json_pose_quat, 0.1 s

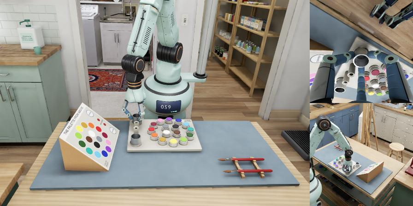R 320 -183 64, 0 5 -100, 1 100 5, 35, tips 0 -26 146, 23 12 146, -21 12 146. Base. Camera 1213 -171 591, -89 7 -45, 6 100 3
{"arm": {"position": [0.320, -0.183, 0.064], "rotation": [0.000, -0.005, -1.000, -0.025], "gripper": 0.035, "thumb": [0.000, -0.026, 0.146], "index": [0.023, 0.012, 0.146], "middle": [-0.021, 0.012, 0.146]}, "base": [0.000, 0.000, 0.000]}

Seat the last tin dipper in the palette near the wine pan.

{"arm": {"position": [0.320, -0.183, 0.060], "rotation": [0.000, -0.006, -1.000, -0.024], "gripper": 0.020, "thumb": [0.000, -0.017, 0.143], "index": [0.012, 0.006, 0.141], "middle": [-0.013, 0.006, 0.142]}}
